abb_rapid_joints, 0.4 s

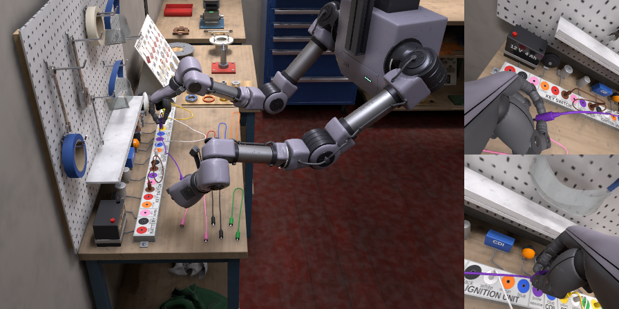R joints 34 3 83 -12 -82 32, 648 -334 136, 8 8 -99, 84 -55 2, 3, tips 15 38 124, 21 56 125, 5 56 125, -12 43 56, -28 40 51. L joints 47 -6 57 35 -81 37, 673 46 127, -28 -81 -51, -88 0 48, 1, tips 15 -34 108, 22 -55 109, 5 -45 63, -12 -42 56, -28 -40 51. Torso joints 523. Base. Camera 946 1152 1000, -30 -77 -56, -93 36 0
T_ROB_R: MoveAbsJ [33.9,3.1,83.2,-12.4,-81.6,32.3], vmax, fine, tool0;
T_ROB_R: g_MoveTo 3.0;
T_ROB_R: Set_thumb [14.7,38.0,124.0];
T_ROB_R: Set_index [21.2,55.7,125.5];
T_ROB_R: Set_middle [5.0,56.1,125.1];
T_ROB_R: Set_ring [-11.8,43.1,55.7];
T_ROB_R: Set_little [-27.7,40.1,50.6];
T_ROB_L: MoveAbsJ [47.2,-6.2,57.3,35.3,-81.2,36.9], vmax, fine, tool0;
T_ROB_L: g_MoveTo 0.9;
T_ROB_L: Set_thumb [14.9,-34.0,107.7];
T_ROB_L: Set_index [21.6,-55.3,109.2];
T_ROB_L: Set_middle [5.0,-44.6,62.8];
T_ROB_L: Set_ring [-11.7,-41.9,55.8];
T_ROB_L: Set_little [-27.6,-39.5,50.8];
Set_torso [523.2];
Set_base [0.0,0.0,0.0];

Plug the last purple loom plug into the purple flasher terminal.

T_ROB_R: MoveAbsJ [33.0,5.4,74.0,-19.4,-75.3,40.1], vmax, fine, tool0;
T_ROB_R: g_MoveTo 0.0;
T_ROB_R: Set_thumb [17.0,57.2,116.6];
T_ROB_R: Set_index [20.2,45.4,121.4];
T_ROB_R: Set_middle [5.0,46.9,120.3];
T_ROB_R: Set_ring [-11.6,42.5,55.9];
T_ROB_R: Set_little [-27.3,39.3,51.3];
T_ROB_L: MoveAbsJ [48.8,-8.6,50.4,39.2,-76.4,36.9], vmax, fine, tool0;
T_ROB_L: g_MoveTo 0.5;
T_ROB_L: Set_thumb [16.4,-39.1,105.4];
T_ROB_L: Set_index [20.6,-49.6,106.2];
T_ROB_L: Set_middle [5.0,-44.7,62.7];
T_ROB_L: Set_ring [-11.6,-41.9,55.8];
T_ROB_L: Set_little [-27.4,-39.6,50.7];
Set_base [-0.1,-0.2,0.0];
